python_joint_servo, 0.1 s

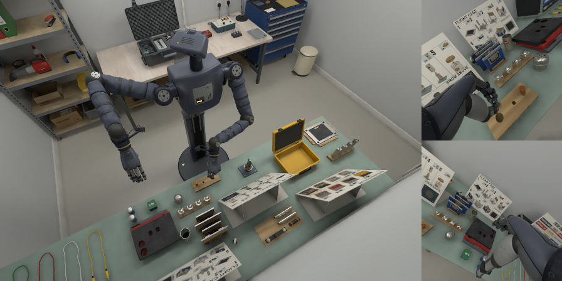R joints 41 124 -46 122 107 -41 8, 375 -482 1224, 0 0 -100, 100 0 0, 96, tips 15 -12 123, 21 106 124, 4 106 125, -13 107 122, -28 104 102. L joints 33 7 -72 97 7 -72 64, 426 -134 917, -6 -20 -98, -95 30 0, 10, tips 15 -34 124, 24 -60 125, 6 -59 125, -9 -40 59, -21 -39 54. Torso joints 839. Base. Camera 972 -372 2153, -51 24 -82, 46 89 -3
right.servo_j([0.721, 2.168, -0.806, 2.123, 1.873, -0.713, 0.133])
right.gripper.move(0.096)
right.move_thumb(0.015, -0.012, 0.123)
right.move_index(0.021, 0.106, 0.124)
right.move_middle(0.004, 0.106, 0.125)
right.move_ring(-0.013, 0.107, 0.122)
right.move_little(-0.028, 0.104, 0.102)
left.servo_j([0.572, 0.122, -1.258, 1.702, 0.124, -1.249, 1.119])
left.gripper.move(0.010)
left.move_thumb(0.015, -0.034, 0.124)
left.move_index(0.024, -0.060, 0.125)
left.move_middle(0.006, -0.059, 0.125)
left.move_ring(-0.009, -0.040, 0.059)
left.move_little(-0.021, -0.039, 0.054)
torso.move(0.839)
base.move(0.000, 0.000, 0.000)

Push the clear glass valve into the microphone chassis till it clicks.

right.servo_j([0.721, 2.168, -0.807, 2.122, 1.873, -0.713, 0.132])
left.servo_j([0.578, 0.239, -1.213, 1.853, 0.156, -1.331, 1.152])
left.gripper.move(0.000)
left.move_thumb(0.017, -0.050, 0.119)
left.move_index(0.022, -0.050, 0.122)
left.move_middle(0.006, -0.051, 0.122)
left.move_ring(-0.010, -0.040, 0.058)
left.move_little(-0.020, -0.039, 0.053)
